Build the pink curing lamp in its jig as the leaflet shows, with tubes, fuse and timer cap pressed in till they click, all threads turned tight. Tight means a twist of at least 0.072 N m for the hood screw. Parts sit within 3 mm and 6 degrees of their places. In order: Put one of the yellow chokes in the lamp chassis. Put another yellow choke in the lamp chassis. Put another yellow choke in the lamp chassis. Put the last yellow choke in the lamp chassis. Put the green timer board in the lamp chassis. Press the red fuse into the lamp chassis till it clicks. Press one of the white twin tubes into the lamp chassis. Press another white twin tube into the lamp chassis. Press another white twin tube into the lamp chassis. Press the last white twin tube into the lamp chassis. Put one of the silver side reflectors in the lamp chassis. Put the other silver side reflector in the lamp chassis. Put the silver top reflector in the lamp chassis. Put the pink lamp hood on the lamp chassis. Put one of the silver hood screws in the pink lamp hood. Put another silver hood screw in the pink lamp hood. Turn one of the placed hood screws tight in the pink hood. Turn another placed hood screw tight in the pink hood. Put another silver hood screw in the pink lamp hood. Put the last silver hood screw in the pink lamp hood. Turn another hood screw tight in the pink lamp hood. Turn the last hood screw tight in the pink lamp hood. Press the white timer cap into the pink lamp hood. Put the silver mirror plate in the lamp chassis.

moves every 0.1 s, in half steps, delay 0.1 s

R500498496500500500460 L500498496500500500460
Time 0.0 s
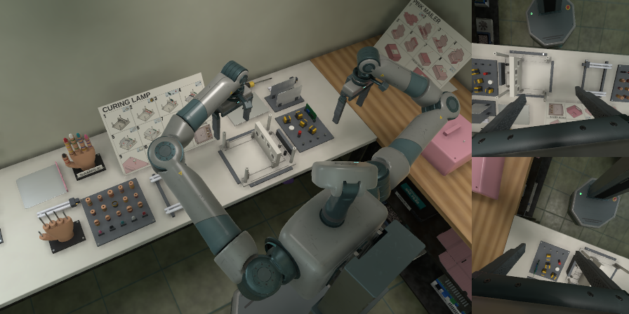C555 R622805520500600500425500434128e695775503 L511803496500600500425500434128e463753427

R492500496500508500460 L494500488500496500460e494492492
R478506498500518500460 L485502474500492500460e482480478
R454514497500538500472e459518537 L467506451500484500472e461478457
R430524497500556500500e441526553 L449512429500476500500
R408530494500572500500e425526562 L434516407500466500500
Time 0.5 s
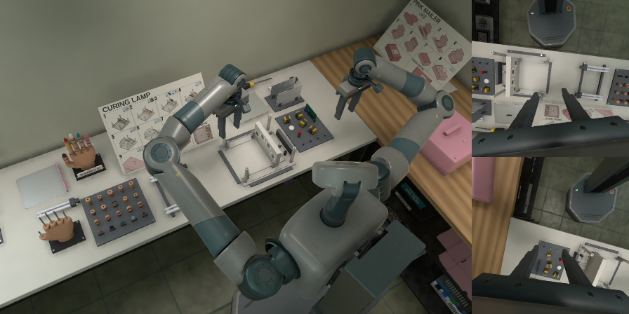C555 R613808520500600500411500454060e690778508 L505804487500600500432500427060e457750421

R394536494500584500500e411522566 L424518390500460498500
R388538494500592500500e407506562 L418520382500458498500
R386540496502596500500e411494556 L417520378500456500500
R392538494502592500500e411494550 L417520376498456500500
R404534494502582500500e421490542 L417520376498456500500
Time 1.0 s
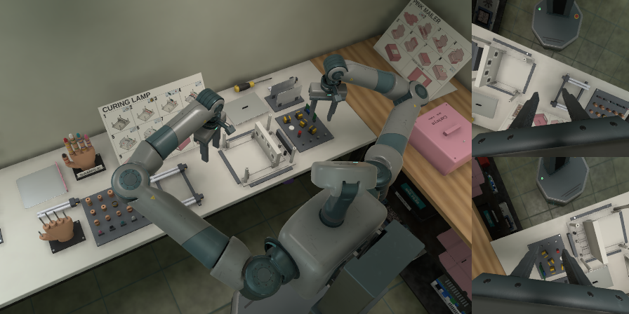C555 R590817520501600500402501520060e670779521 L487809462500600501459501409060e439752397

R424526496500566502500e435492531 L417520378498456500500
R444518497500548502500 L416520378498456500500
R466512497500530502500 L418522378498456500500
L418522378498456500500e461522355
L417522378500458500500
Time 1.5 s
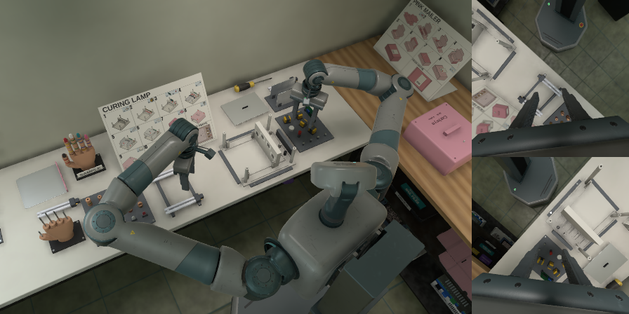C555 R580821519500600500412501547060e661779526 L471814439500600500487500401060e427757367

L417520378500458500500
L417520378498456500500
L417520378498456500500
L422520386498458500500
R500498498 L430518399498464500500e514522380
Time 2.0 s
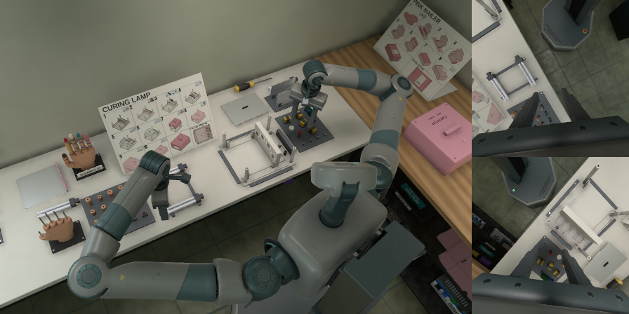C555 R580821519500600500412500547060e661779526 L451819411500600501523500403060e425764334

L446514419498472500500
L459510441500480500500
L477504464500488502500
L488502482
hold
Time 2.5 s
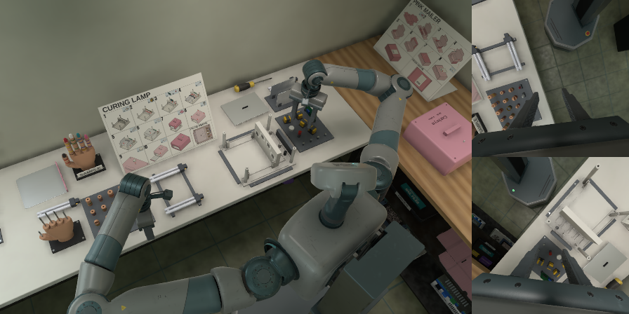C555 R580820519500600500412500547060e660779526 L444821401500600500534500406060e428767319

hold
hold
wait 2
R502496496 L504496498500498500500
hold
hold
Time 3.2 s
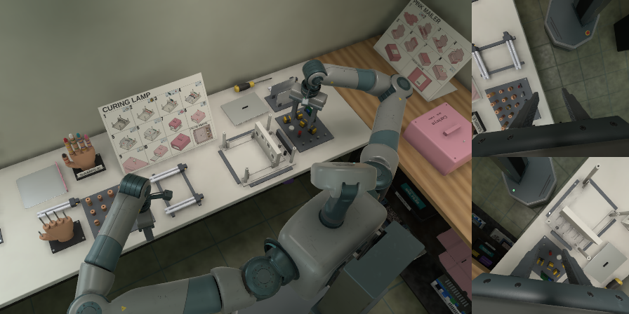C555 R580820519500600500412500547060e660779526 L444820401500600500535500406060e428766319

hold
hold
B504497494
B513488481
B524476463
B532466450
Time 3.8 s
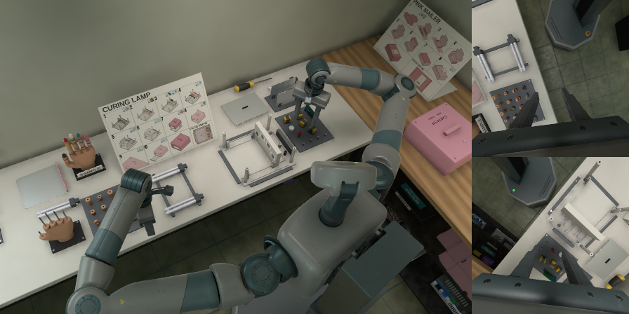C555 R590819527501600500415500553060e668779529 L446821419500600501528501404060e425767334

B536462444
B535464446
R503494492 B528471456
B516483474
hold
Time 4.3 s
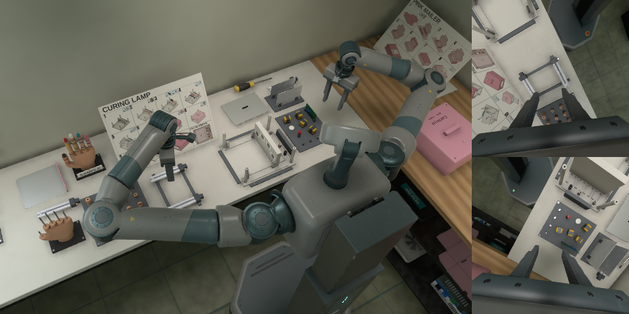C555 R617821547499600499424500565060e697779535 L459820462499600499514499401060e424766383

hold
hold
hold
R504506507500502500500
hold
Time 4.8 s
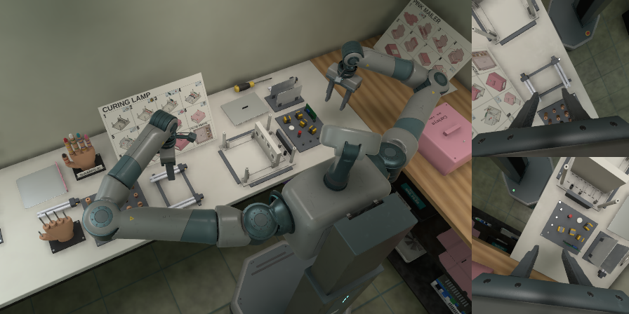C555 R616820545500600500424500565060e696779534 L458820460500600500514500401060e424766383

hold
hold
hold
hold
hold
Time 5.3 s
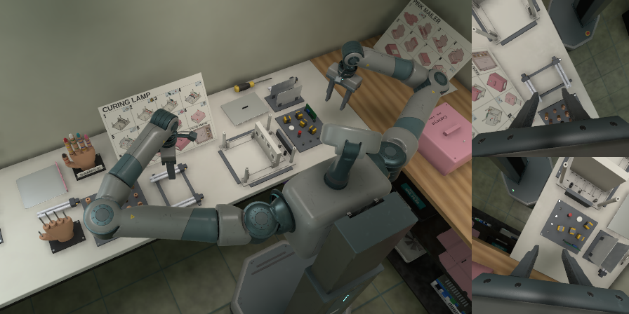C555 R616820545500600500424500565060e696779535 L458820460500600500514500401060e424766383

hold
E501500
E515501
E542504
E577507
E609510
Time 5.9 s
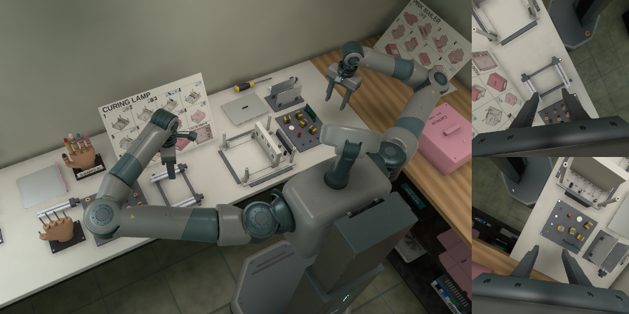C555 R616820545500600500424500565060e696779535 L458820460500600500514500401060e424766383

E631512
E638513
E630513
E608510
E574507
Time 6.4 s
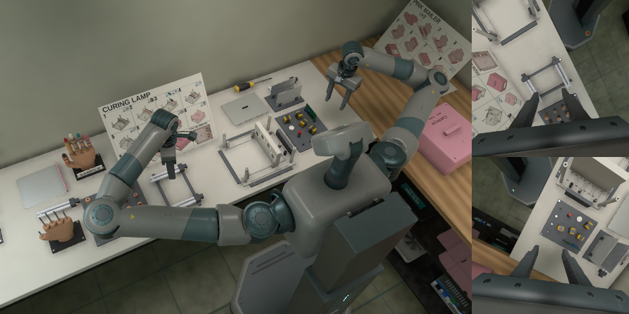C555 R616820545500600500424500565060e696779535 L458820460500600500514500401060e424766383

hold
hold
hold
hold
hold
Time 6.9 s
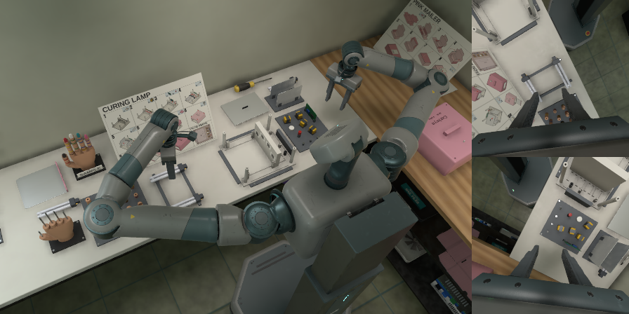C555 R616820545500600500424500565060e696779535 L458820460500600500514500401060e424766383

hold
R499500499500500500490
R487508502500506500500
R470518505500512500500
R445536512500522500500
R423550516500530500500
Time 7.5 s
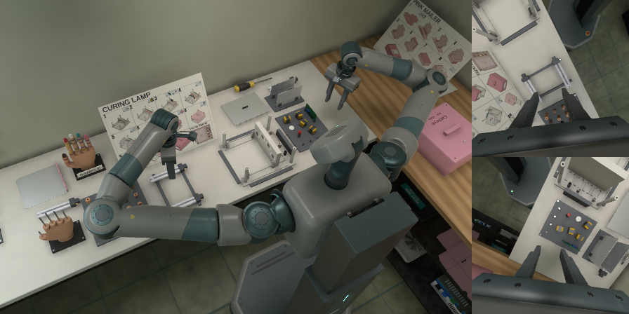C555 R613822546500600500427500569050e692780537 L458820460500600500514500401060e424766383

R402564521500538500500
R391570524501544501500
R384576526501546501500
R385576524501546501500
R393570521501542501500
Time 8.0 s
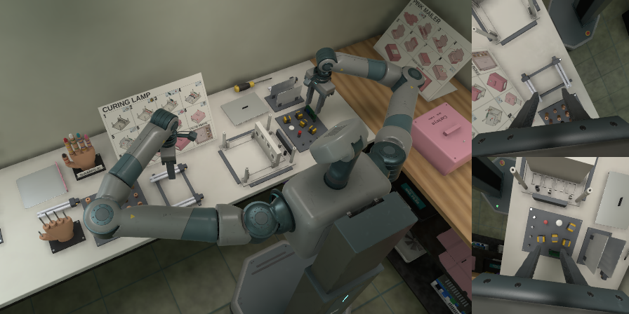C555 R589839552500600499454501589050e671788547 L458820460500600500514500401060e424766383

R409560519501538501500
R430544514501528501500
R452530510501520501500
R475514507
R490506502
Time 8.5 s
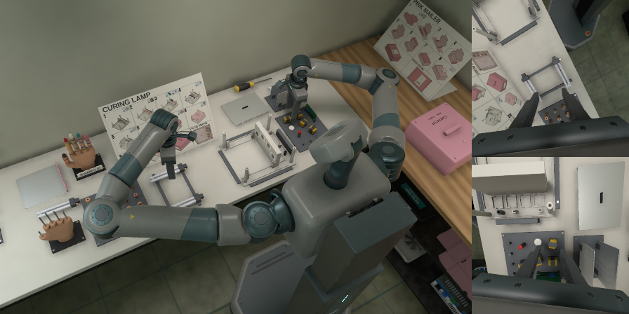C555 R574848555501600500473501596050e657794550 L458820460500600500514500401060e424766383

R500500500501502501500
R501500499
hold
R501502499500500500486
R501514499500498500500
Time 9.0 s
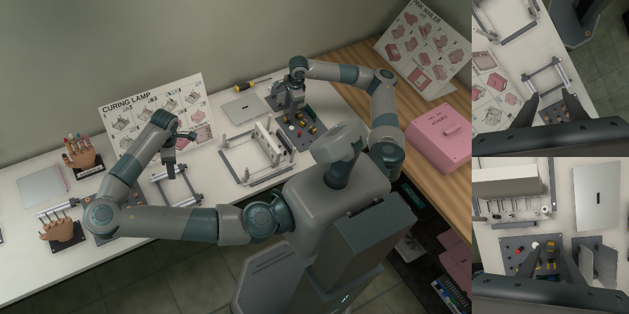C555 R573849555500600500474500596050e657794550 L458820460500600500514500401060e424766383

R501530499500496500500
R501540499
R501542499500496500500
R503538500e503514497
R503534500
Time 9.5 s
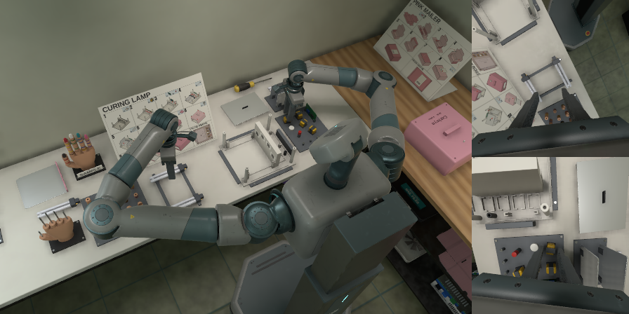C555 R573857555500600500471500596036e657798549 L458820460500600500514500401060e424766383

R503520500
R501510499
hold
hold
R501498499501500501464
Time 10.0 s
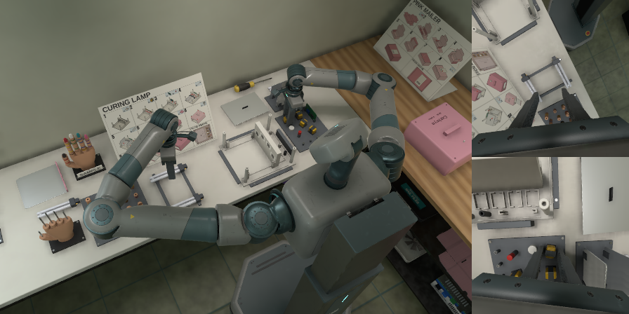C555 R573859555500600500471500596036e658799549 L458820460500600500514500401060e424766383

hold
hold
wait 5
R501498501
hold
hold
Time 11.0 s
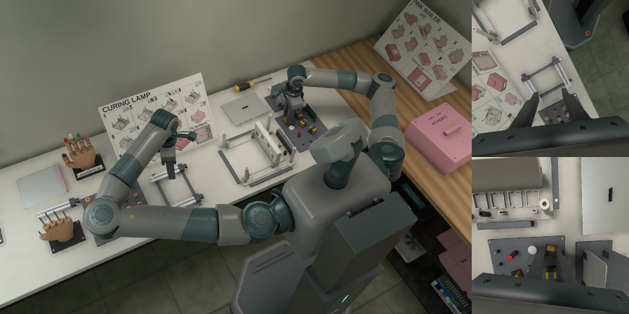C555 R573859555500600500471500596025e658799549 L458820460500600500514500401060e424766383

hold
R503478500
R503460497
R504446490
R506446476500498500500
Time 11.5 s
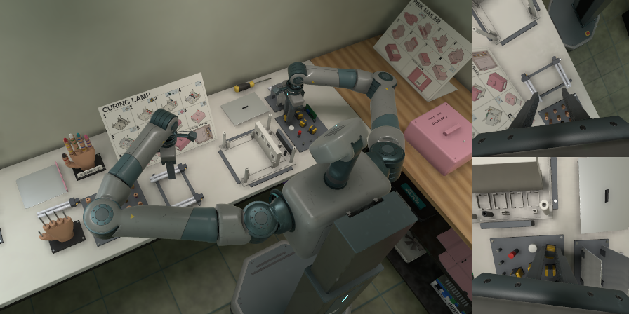C555 R574853555500600501471499596025e658796549 L458820460500600500514500401060e424766383

R509456449499494499500
R510466422499492499500
R499476398499488499500
R480478389499486501500
R452478404499484501500e431488513
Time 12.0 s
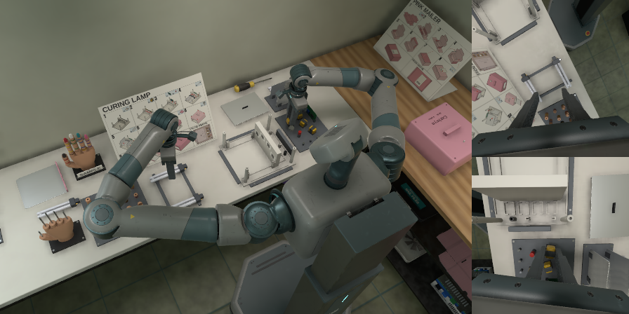C555 R572847537500600501464499593025e656794550 L458820460500600500514500401060e424766383

R428480428499482499500e410468518
R411482461499484499500e396462515
R412484484500488500500e404472509
R428492499499492501500e431490504
R446502505500494503500
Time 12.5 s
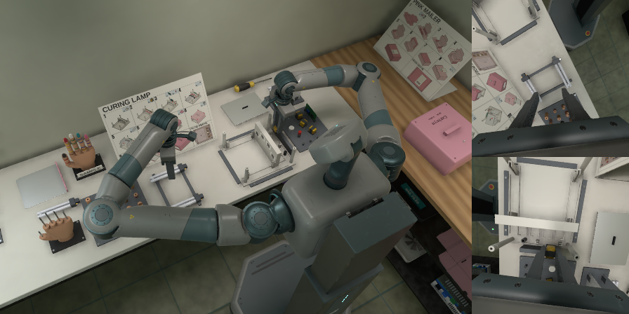C555 R555844530501600500455500589025e637789553 L458821460500600500514500401060e424766383

R458522507
R462540509501496501500
R472548507
R485544505
R496528502
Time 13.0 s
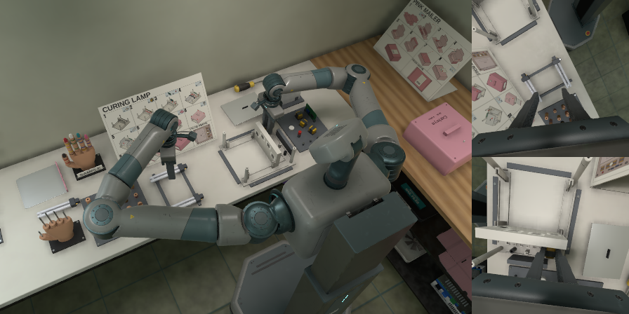C555 R548852532500600500453500588025e630793552 L458821460500600500514500401060e424766383

R503514500
hold
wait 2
R501500499
R501504499
R501508499500498500500
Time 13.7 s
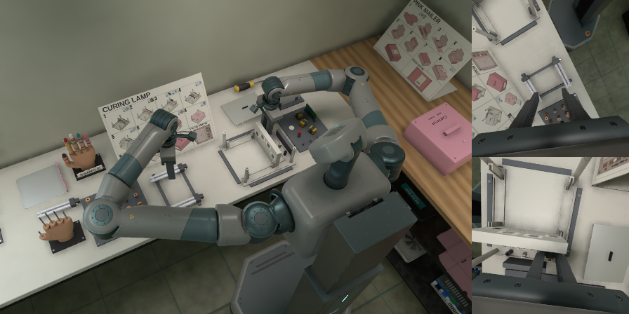C555 R548854532500600500453500588025e630794552 L458820460500600500514500401060e424766383

R501512499
R501512499
R503512497
R501512499
R501512499
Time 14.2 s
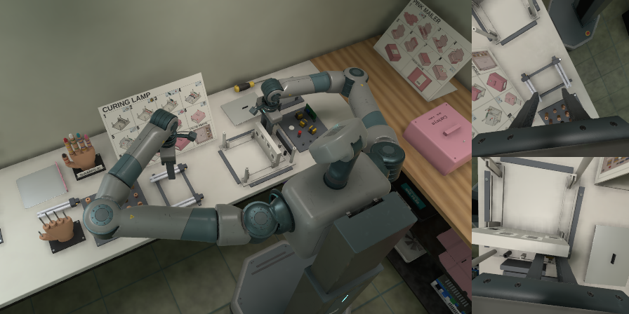C555 R548857532500600500452500588025e630796552 L458820460500600500514500401060e424766383

R503512500
R503510500
R503508500
hold
hold
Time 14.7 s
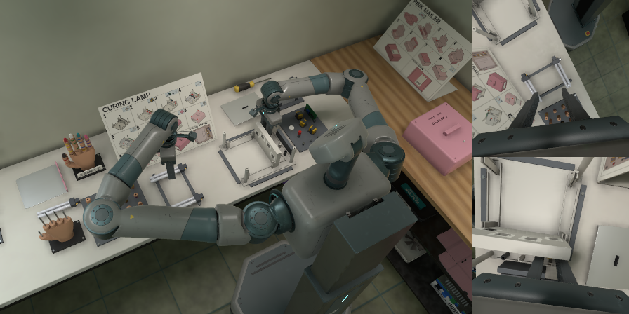C555 R548859532500600500452500588025e630797551 L458820460500600500514500401060e424766383

R501502499500500500510
R501502499500500500505
hold
hold
R504498498
hold
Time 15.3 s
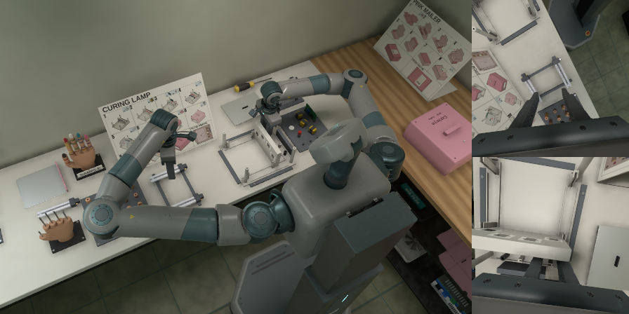C555 R548860532500600500452500588030e630798551 L458821460500600500514500401060e424766383

hold
hold
R503480500
R503460500
R503434500500502500500
R506418500500504500500
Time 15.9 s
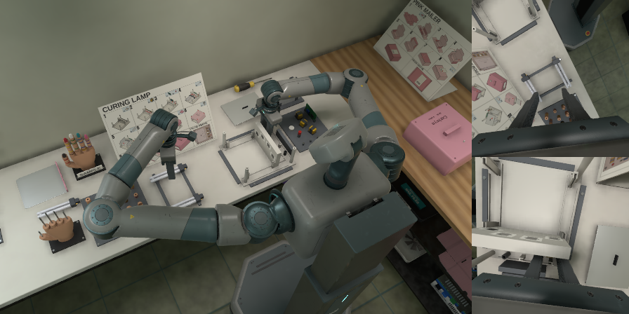C555 R548854532500600500452500588030e630795552 L458820460500600500514500401060e424766383

R511402500499508501500
R517396502500510500520
R523406505500514500500e519428506
R527428503500516500500e523428505
R536456506500524500500e534444501
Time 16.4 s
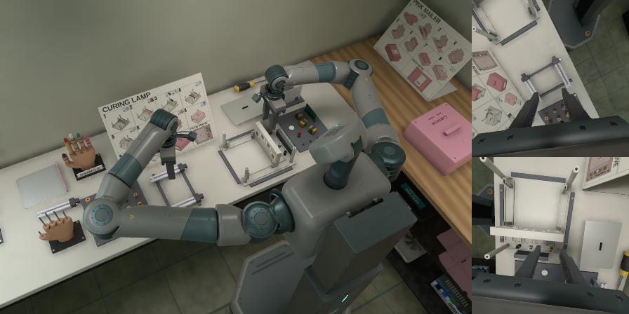C555 R551835533500600500460500592050e633781553 L458821460500600500514500401060e424767383

R548480507500532500500
R570502513500546500500
R588514516500560500500
R608530521499574501500
R624540522500586500500
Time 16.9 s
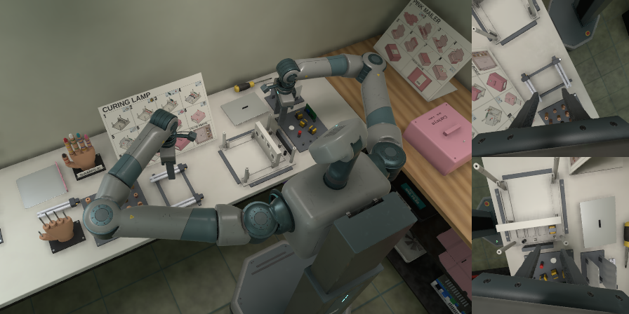C555 R564834535500600500489499599050e649779552 L458821460500600500514500401060e424766383

R634550526499592499500
R635552524499592499500
R624548522499586499500
R608542518500576500500
R583532514500558500500e583508463
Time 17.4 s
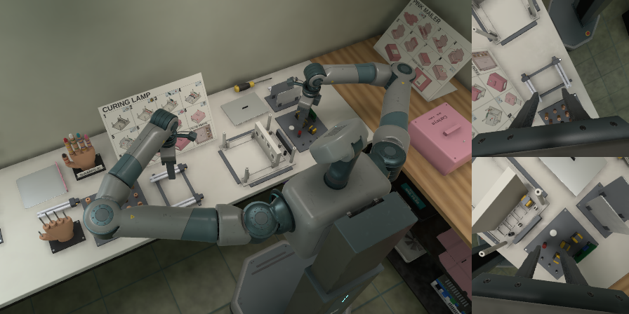C555 R593845541500600500557501582050e678785544 L458820460500600500514500401060e424767383

R558522510500540500500e558504472
R531512504501522499500e525496488
Re508498497
R503498500
hold
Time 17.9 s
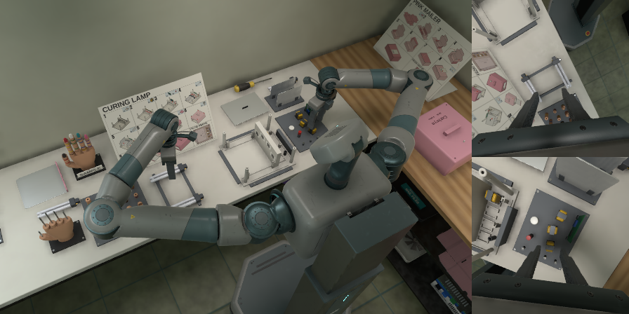C555 R601849542500600500572500570050e686785541 L458820460500600500514500401060e424767383

hold
R500516497500502500486
R500532497
R498544496499504501500
R500542497
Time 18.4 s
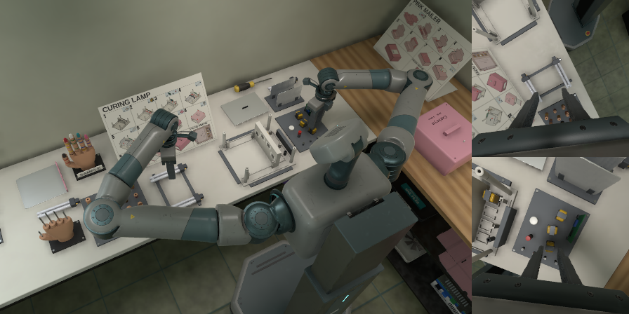C555 R600853542500600500572500569036e686787541 L458820460500600500514500401060e424767383

R500538497
R501532499
R501520499
R501510499
hold
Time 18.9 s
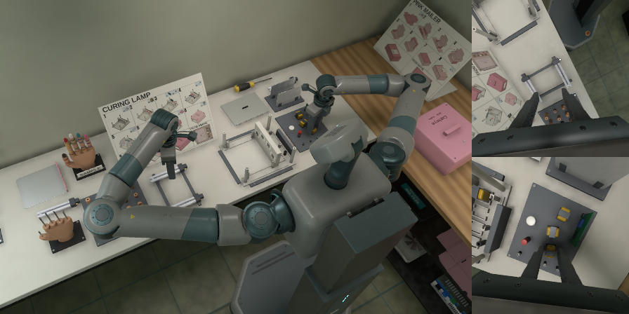C555 R600859542500600500573501569036e686790540 L458820460500600500514500401060e424767383

hold
R501498499500500500464
hold
hold
hold
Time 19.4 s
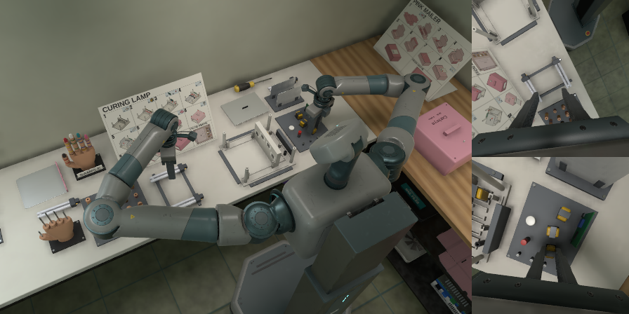C555 R600859542500600500573501569025e686790540 L458820460500600500514500401060e424767383

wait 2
R501480499
R500460497
R493442493500494500500
R482436487501484499500
R468442476500470500500
R456452468500458500500
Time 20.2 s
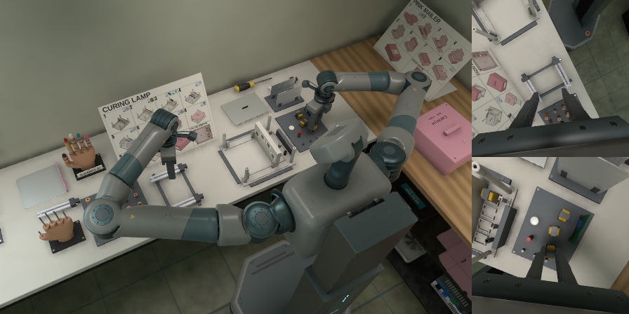C555 R598849540500600500567500574025e683786542 L458820460500600500514500401060e424767383

R449468464500454500500
R445484460500450500500
R433494452500440500500e415498530
R419498444500426500500e397498532
R405500434500414500500e380504533
